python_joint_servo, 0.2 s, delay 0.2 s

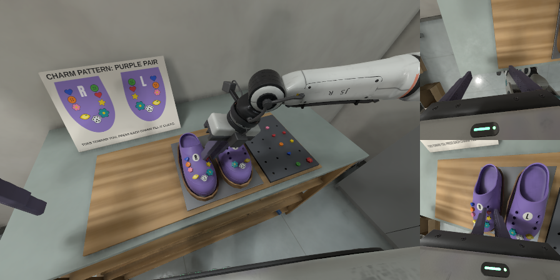R joints 100 39 -106 116 -88 54 65, 426 -41 938, 13 40 -91, 21 -90 -37, 21. L joints 107 94 -85 135 -75 106 -124, 271 369 1022, 0 0 -100, 22 -98 0, 110. Torso joints 368. Base. Head -7 49. Camera 148 -9 1333, 65 -8 -76, -12 -99 0
right.servo_j([1.751, 0.689, -1.845, 2.026, -1.540, 0.934, 1.135])
right.gripper.move(0.021)
left.servo_j([1.868, 1.636, -1.489, 2.358, -1.311, 1.848, -2.160])
left.gripper.move(0.110)
torso.move(0.368)
base.move(0.000, 0.000, 0.000)
head.move(-0.122, 0.859)

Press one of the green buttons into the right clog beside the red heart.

right.servo_j([1.841, 0.733, -1.786, 1.866, -1.331, 1.169, 0.894])
right.gripper.move(0.026)
head.move(-0.123, 0.859)
